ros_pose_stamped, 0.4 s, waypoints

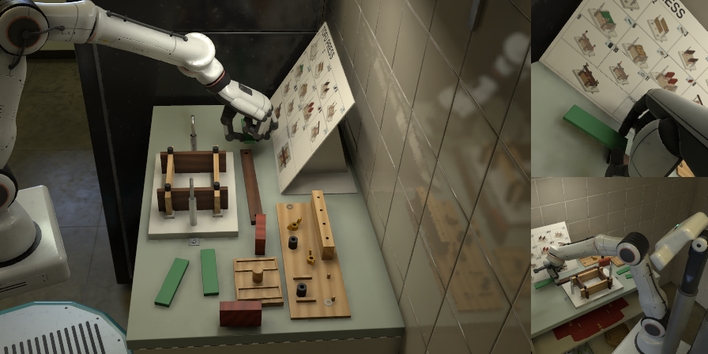R 701 49 34, -2 -6 -100, 94 -34 0, 12, tips 24 43 154, 25 89 156, 9 63 90, -14 58 81, -31 58 73. Base. Camera 176 -1131 950, 34 70 -62, 91 -41 3
pose: {position: {x: 0.7008, y: 0.0492, z: 0.0336}, orientation: {x: 0.817, y: 0.575, z: -0.026, w: 0.020}}
gripper: {position: 0.0119}
thumb: {thumb_x: 0.0243, thumb_y: 0.0428, thumb_z: 0.1544}
index: {index_x: 0.0248, index_y: 0.0890, index_z: 0.1560}
middle: {middle_x: 0.0089, middle_y: 0.0630, middle_z: 0.0898}
ring: {ring_x: -0.0138, ring_y: 0.0584, ring_z: 0.0808}
little: {little_x: -0.0307, little_y: 0.0582, little_z: 0.0728}
base: {forward: 0.0000, left: 0.0000, turn_left: 0.000}

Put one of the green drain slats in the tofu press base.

pose: {position: {x: 0.6708, y: -0.0199, z: 0.0924}, orientation: {x: 0.811, y: 0.571, z: -0.106, w: 0.073}}
gripper: {position: 0.0000}
thumb: {thumb_x: 0.0262, thumb_y: 0.0614, thumb_z: 0.1465}
index: {index_x: 0.0278, index_y: 0.0719, index_z: 0.1479}
middle: {middle_x: 0.0089, middle_y: 0.0639, middle_z: 0.0893}
ring: {ring_x: -0.0149, ring_y: 0.0612, ring_z: 0.0791}
little: {little_x: -0.0309, little_y: 0.0597, little_z: 0.0723}
